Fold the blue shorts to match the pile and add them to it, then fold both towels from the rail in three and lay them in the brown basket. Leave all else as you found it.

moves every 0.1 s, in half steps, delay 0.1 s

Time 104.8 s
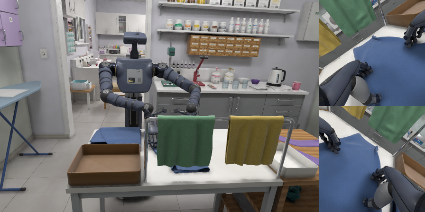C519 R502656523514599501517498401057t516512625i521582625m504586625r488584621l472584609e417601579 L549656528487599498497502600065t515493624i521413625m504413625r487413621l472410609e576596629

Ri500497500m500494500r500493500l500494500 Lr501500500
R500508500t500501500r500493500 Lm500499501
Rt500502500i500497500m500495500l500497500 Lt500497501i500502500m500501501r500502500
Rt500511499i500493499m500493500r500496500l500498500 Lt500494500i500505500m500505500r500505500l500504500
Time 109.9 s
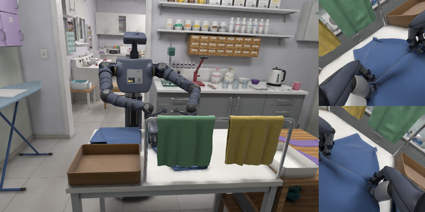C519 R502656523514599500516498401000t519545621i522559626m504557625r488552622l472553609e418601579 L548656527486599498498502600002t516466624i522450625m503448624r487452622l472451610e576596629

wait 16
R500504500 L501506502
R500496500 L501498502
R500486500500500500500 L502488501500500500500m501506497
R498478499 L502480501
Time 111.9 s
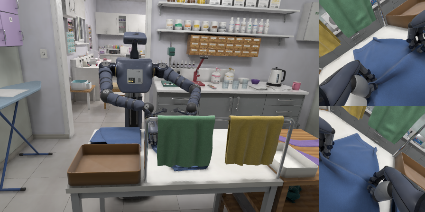C519 R503655523514599501516499401000t519545621i522559626m504557626r488551622l472553609e418600579 L548656528486599498498502600002t516466624i522450626m503448624r487452622l472451610e576596629

R498472501r500499500 L502472501498500499500
R499472502498500499500 L499472502m501506497
R500474500 L500472500498500499500
R501474498 L500474500
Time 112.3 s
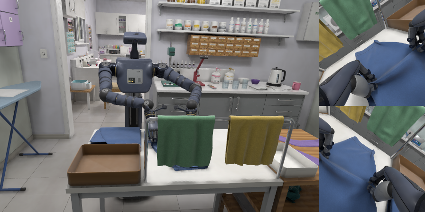C519 R502650523514599500516497401000t519545621i522559626m504556625r488550622l472553609e416599578 L548650528486599497498503600001t517465624i522450626m504448624r487452622l472451610e577594630

R500474500 L500472500
R499474502498500499500 L500472500498500499500
R500474500i497480492m500491496 L500472500
R500474500 L499476502
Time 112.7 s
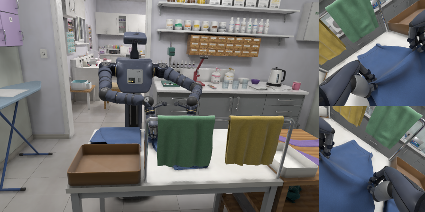C519 R502644523514599499516496401000t519546621i522559626m504553624r488550622l472553609e415597577 L548644528487599496497504600001t517465624i522450626m504448624r487452622l472451610e578592630

R500478500t500520490l500499500 L500480500
R500484500r500499500 L500484500
L500490500
Ri502479492
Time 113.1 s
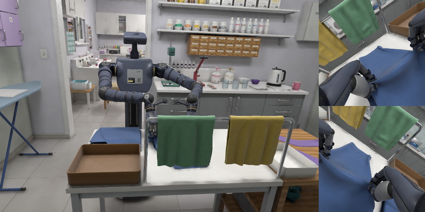C519 R503640523514599499516496401000t517546621i518559626m503552624r488550622l472552609e415595576 L548640528487599496498504600001t517465624i522450626m504448624r487452622l472451610e579591631

hold
Rt501521490 L500498500498500499500
Rt500521490m501495498l500499500
L499500502
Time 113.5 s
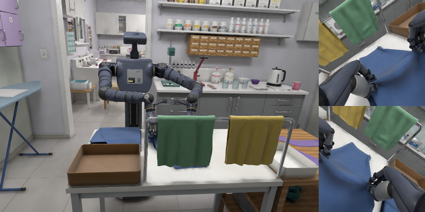C519 R503640523514599499516496401000t519546621i524558626m504551623r488549622l472552609e415595576 L548640527487599495498505600001t517465624i522450626m504448624r487452622l472451610e579591631

Ri496479491r500499500
Rt500521489m501495497l500499500
Ri497478491
hold
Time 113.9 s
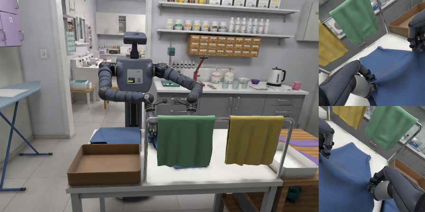C519 R503640523514599499516496401000t518547621i521559627m504551624r488549622l472550609e415595576 L548640528487599495498505600001t517465624i522450626m504448624r487452622l472451610e579591631

hold
Ri491482493
hold
hold
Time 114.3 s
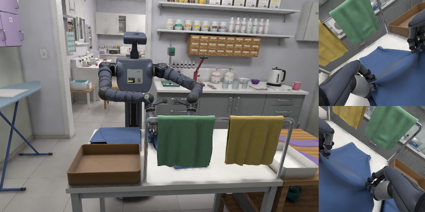C519 R503640523514599499516496401000t518547621i527556626m505551623r488549622l472550609e415595576 L548640528487599495498505600001t517465624i522450626m504448624r487452622l472451610e579591631

Rt501521489i495480491r500499500
Ri496479491
Rm500494498
R500498500498500499500
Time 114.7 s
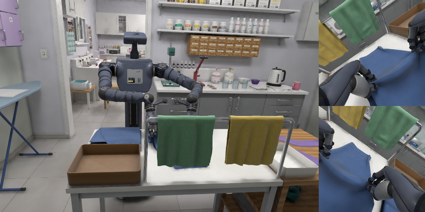C519 R503640523514599499516496401000t519547621i526557627m505551623r488548622l472550609e415595576 L548640528487599495498505600001t517465624i522450626m504448624r487452622l472451610e579591631

hold
Rl500499500
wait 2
R498504501 L500502500
R498508501 L500510500502500501500
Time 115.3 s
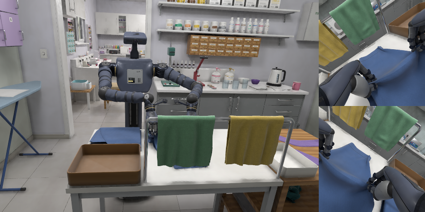C519 R503640523514599498516496401000t518547621i525557627m504550624r488548622l472549609e415595576 L548640528487599495498505600001t517465624i522450626m504448624r487452622l472451610e579591631

R498512499e501498498 L500516500
R498516499 L498520499
R498518499 L500522500502500501500
R498520501 L499524502
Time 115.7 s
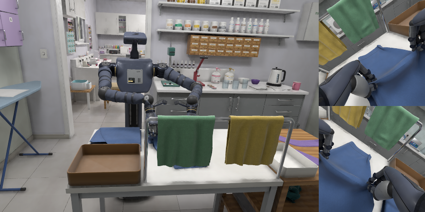C519 R502642523514599498516495401000t518547621i525557627m504550624r488548622l472549609e415595576 L549643527487599496498504600001t517465624i522450626m504448624r488452622l472451610e579592630

R498518501 L498524501
R498516499 L498524499502500501500
R498516499 L500520500
R500516500 L500518500
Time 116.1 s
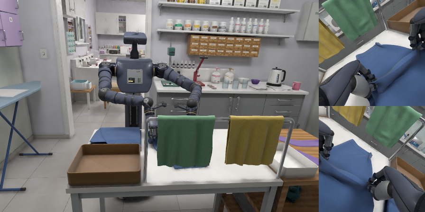C519 R502646523514599498516496401000t518547621i525557627m504550624r488548622l472549609e415597577 L548649528486599497497502600001t517465624i522450626m504448624r488453622l472451610e577594630

R499510502 L500512500
R499504502
hold
hold
